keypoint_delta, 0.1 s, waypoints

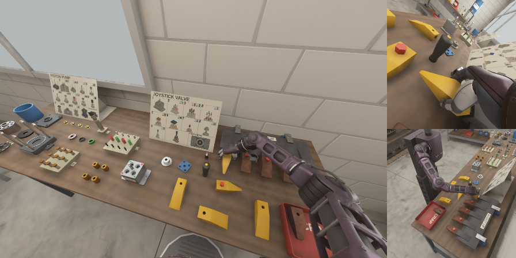R 175 601 366, -2 100 -1, -97 -2 25, 37, tips 15 16 104, 20 66 106, 5 66 106, -8 36 47, -18 35 43. Base. Camera 651, 0 71 70, 100 0 0

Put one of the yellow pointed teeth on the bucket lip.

R503496508487500502514501496t505542480i497475494m499476490r500499501l500500500 B500500500
